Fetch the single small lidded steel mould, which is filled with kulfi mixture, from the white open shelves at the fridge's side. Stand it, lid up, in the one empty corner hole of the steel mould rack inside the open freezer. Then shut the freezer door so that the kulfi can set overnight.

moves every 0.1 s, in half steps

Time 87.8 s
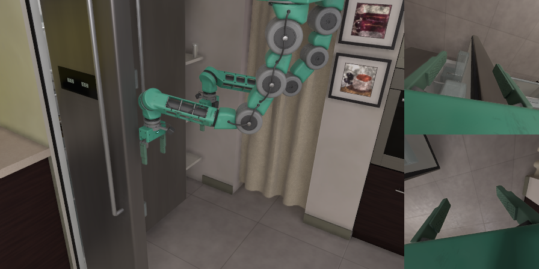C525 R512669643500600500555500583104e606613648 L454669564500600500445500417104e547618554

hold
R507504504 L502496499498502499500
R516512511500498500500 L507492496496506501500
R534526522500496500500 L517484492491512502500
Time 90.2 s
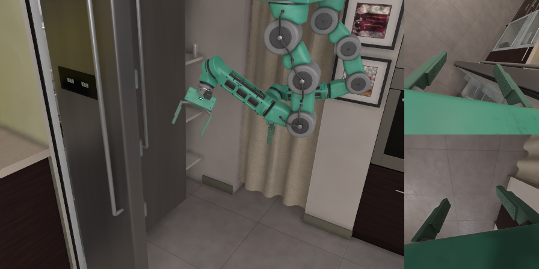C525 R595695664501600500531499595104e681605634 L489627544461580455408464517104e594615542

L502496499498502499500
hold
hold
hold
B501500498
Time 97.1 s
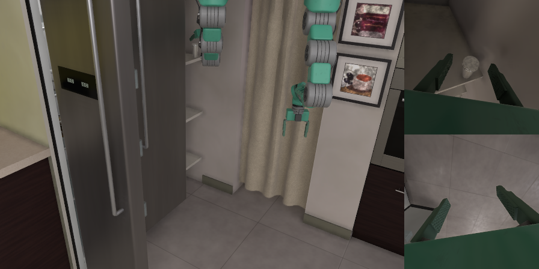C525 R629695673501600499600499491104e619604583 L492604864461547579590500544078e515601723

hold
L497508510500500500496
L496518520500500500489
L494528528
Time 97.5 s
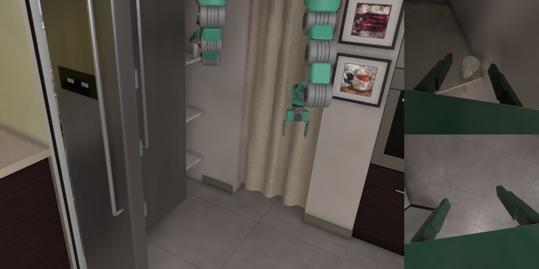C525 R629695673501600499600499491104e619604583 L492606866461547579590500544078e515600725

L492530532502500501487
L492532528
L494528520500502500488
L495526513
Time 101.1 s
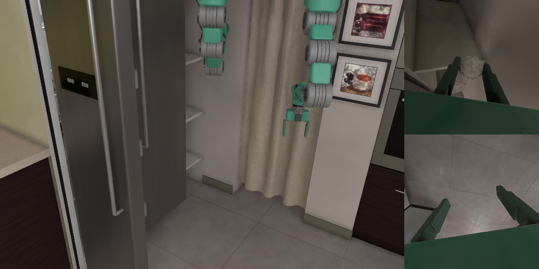C525 R629695673501600499600499491104e620604583 L504602840454547575585500552046e520610707

L514490392500490500500
L499494400500482500500
L486498411498474499500
L476500417499466497500
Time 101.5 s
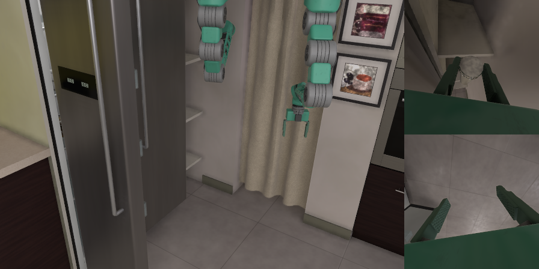C525 R629695673501600499600499491104e619604583 L505601819446547569579500562046e519615694

L469502413499462497500
L459504401499460497500
L452506395501460498500
L446506388501460498500
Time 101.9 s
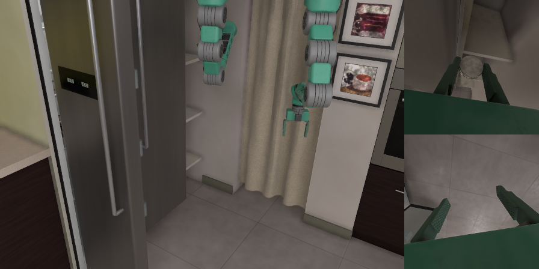C525 R629695673501600499600499491104e619604583 L497602799430549552559498581046e518616686

L447506386499460497500
L447506386499460497500
L448506389499460497500
L449506387499460497500
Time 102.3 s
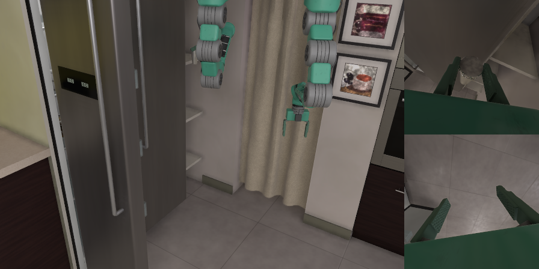C525 R629695673501600499600499491104e619604583 L486603775420550532535497594046e515616675

L449506387499458497500
L450506385498458499500
L452508386498460499500
L453508384499460497500
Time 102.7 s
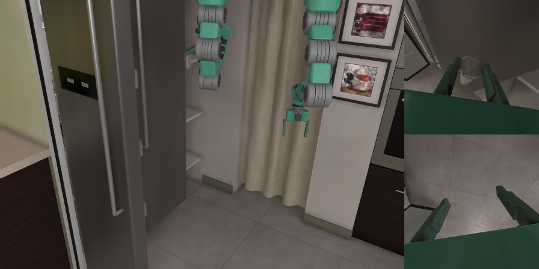C525 R629695673501600499600499491104e619604583 L476604751415552508507497600046e512615664

L454506385499460497500
L456506391499462497500
Re500502500 L460506397498464499500e508470443
L459506394498464499500
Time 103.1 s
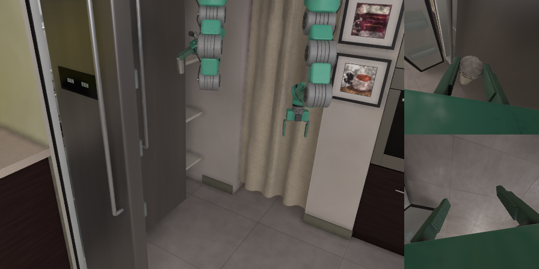C525 R629695673501600499600499491104e619604583 L467606728417554485480497598046e512611652

L457506389499462497500
Re500502500 L457506389499462497500e534456444
L458506387499462497500
L460506388499462497500
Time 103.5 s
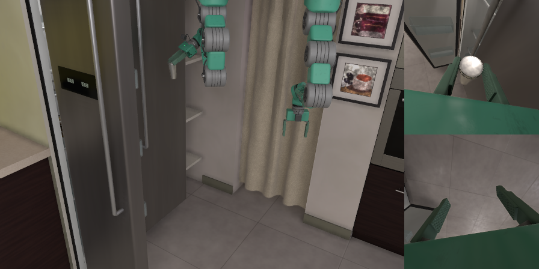C525 R629695673501600499600499491104e619605583 L459607704426556463454498589046e519603639

L461506386499462497500
L463506394498462499500
L467504405498466499500
L474502425498474499500
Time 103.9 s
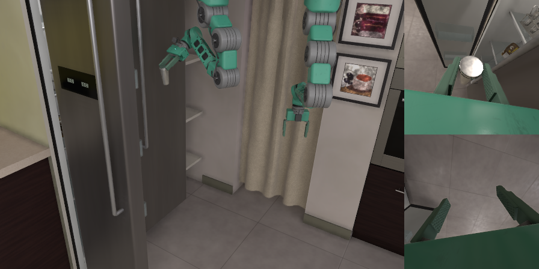C525 R629695673501600499600499491104e619605583 L451608682439557445432499574046e532603639

L481502447498482499500
L488500471500490500500
hold
hold
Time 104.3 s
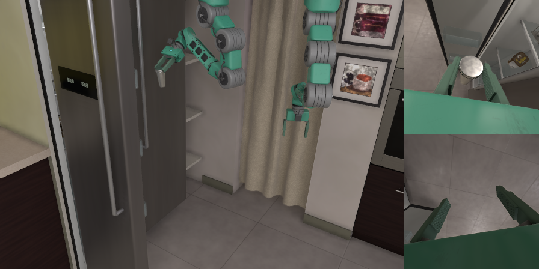C525 R629695673501600499600499491104e619605583 L448608675445557439426500567046e537604642

hold
E504501
E524503
E555508
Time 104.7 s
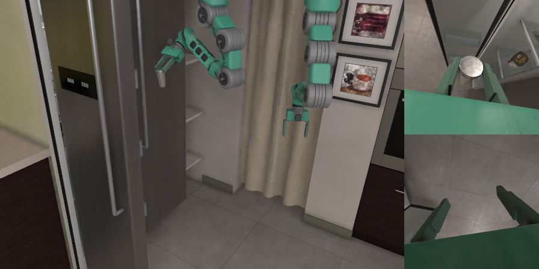C525 R629695673501600499600499491104e619605583 L448608675445557440426500567046e537604642

E587513
E607516
E608516
E589513
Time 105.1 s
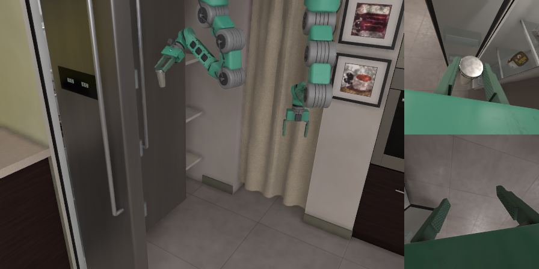C525 R629695673501600499600499491104e619605583 L448608675445557440426500568046e537604642

E556508
hold
hold
hold
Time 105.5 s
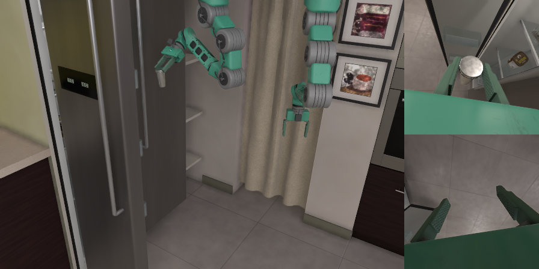C525 R629695673501600499600499491104e619605583 L448608675445557440426500567046e537604642

hold
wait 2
B499500500
B493503500
B481508500
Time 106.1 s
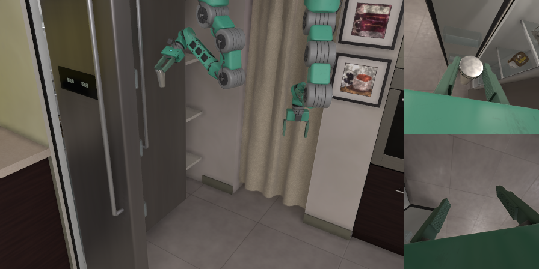C525 R629694672501600499600499491104e619605582 L448609674445557440426500567046e536604641

B467513500
B456517500
L498500496 B449520500
B446522500
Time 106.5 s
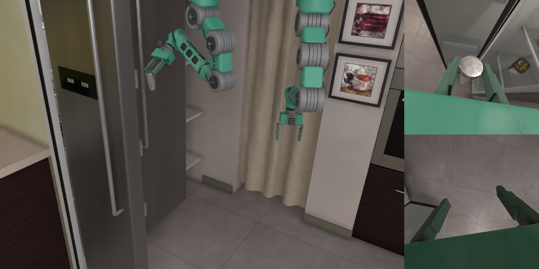C525 R616694658501600499600499491104e606605568 L435609660445557440426500568046e523604627

B447521500
B453519500
B462515500
B474511500
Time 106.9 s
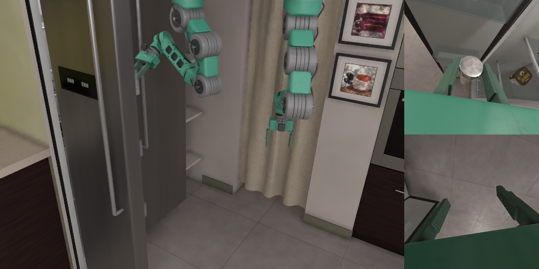C525 R600695641501600499600499491104e590605552 L419608643445557440426500567046e508604610

B488505500
hold
hold
hold
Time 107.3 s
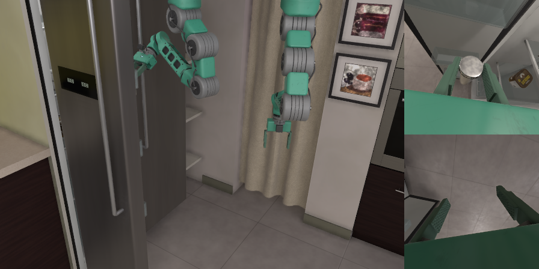C525 R598694639501600499600499491104e588605549 L417609641445557440426500567046e506604608

hold
hold
L495496504499504503500
L486492509498510505500
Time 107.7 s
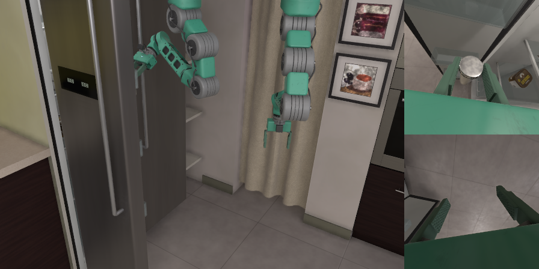C525 R598695639501600499600499491104e588605549 L417608641444557440427500568046e506605608

L476484514495516507500
L468478517492522511500
L462474523491528513500
L459472526490530516500
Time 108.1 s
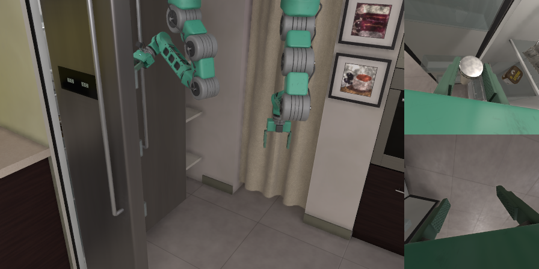C525 R598695639501600499600499491104e588605549 L410604645431549447438499579046e506605606

L457470530490532516500
L456470533490532516500e519486484
L456474533492532515500
L456476533492532515500
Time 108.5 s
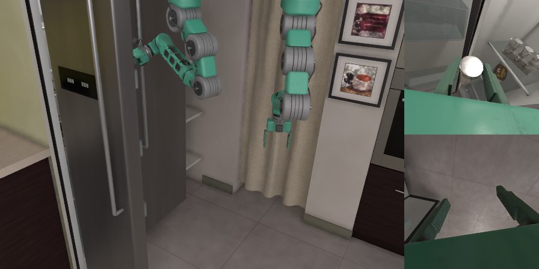C525 R598694639501600499600499491104e588604550 L401598651416538461458499591046e509604604

L453478536493534517500
L447480541494534516500
L439484545496534515500
Re500502500 L433486550497534512500e518504542
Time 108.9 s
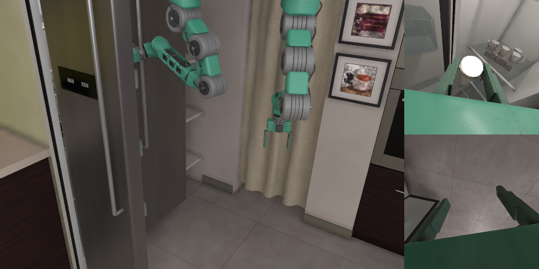C525 R598695639501600499600499491104e588604549 L389594660405526482481499598046e514604607

L430492554499536512500
L429494556499536512500
L436494551499532512500
L443494543501528511500
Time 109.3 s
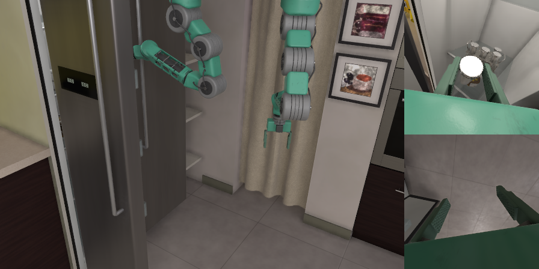C525 R598695639501600499600499491104e588604549 L375593671402518506506500600046e514607618

L458496532500522509500
L472498520498514505500
L487498511499506503500
L495500503
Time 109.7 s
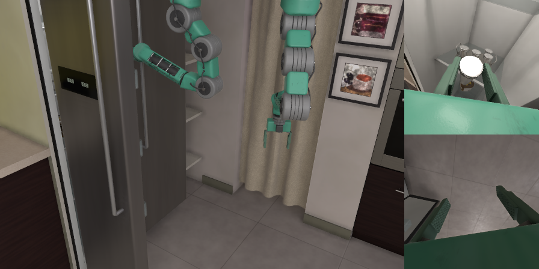C525 R598695639501600499600499491104e588604549 L368592676402514517517500599046e511609623

hold
hold
hold
L486496502501500502500
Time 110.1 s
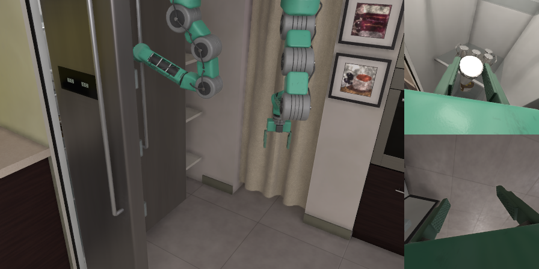C525 R598695639501600499600499491104e588604549 L368592676402514517517500599046e511609624

L468490507501498506500
L443482510502494513500
L425478514503492516500
L412476516504492518500
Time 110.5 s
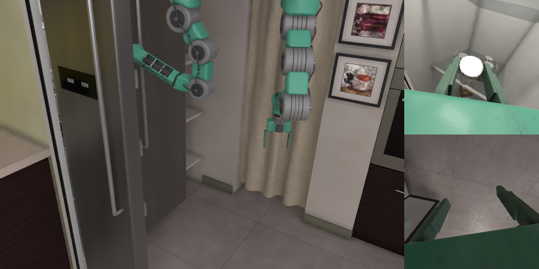C525 R598695639501600499600499491104e588604549 L357589678401506513513500599046e501613629

L408474516502492519500
L411476514502492517500
L416480514502492514500
L423488511503496510500
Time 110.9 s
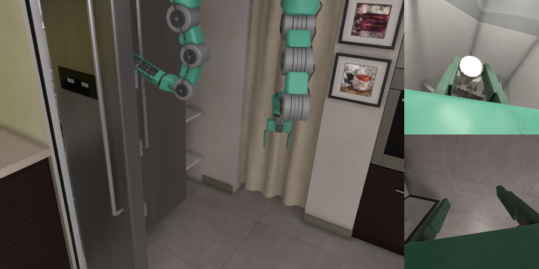C525 R598695639501600499600499491104e588604549 L338585682400494507508499600046e483616638

L429494505
L432498502501500502500
L433498504
L434498505
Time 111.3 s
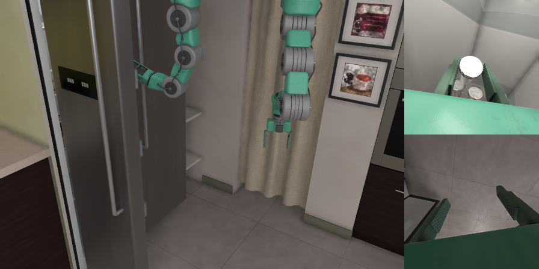C525 R598695639501600499600499491104e588604549 L323584683401491507507499600046e470615643

L433498504498500501500
L442504504499500498500
L453514503499500494500
L463524502499500489500
